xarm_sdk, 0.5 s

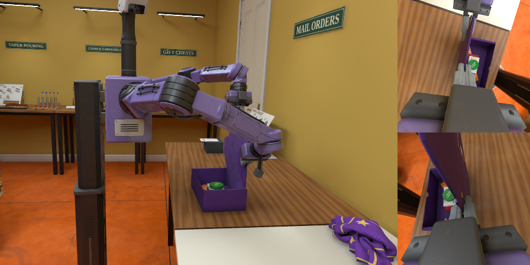R 461 -293 986, 0 82 -57, 100 -3 -4, 8. L 472 -194 1119, -6 -39 -92, -100 5 4, 2. Base. Camera 3 -1314 1306, 25 95 -19, 97 -25 4
right.set_servo_cartesian([461.2, -292.5, 986.0, -175.9, -54.9, 85.2])
right.set_gripper_position(69)
left.set_servo_cartesian([471.7, -193.5, 1119.0, 177.5, -23.3, -91.7])
left.set_gripper_position(19)
base.move(0.0, 0.0, 0.0)

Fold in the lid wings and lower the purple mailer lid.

right.set_servo_cartesian([461.5, -293.6, 984.8, -175.2, -54.8, 84.6])
right.set_gripper_position(0)
left.set_servo_cartesian([475.0, -174.5, 1139.2, 177.4, -22.1, -90.7])
left.set_gripper_position(236)
base.move(-0.1, 0.0, 0.0)
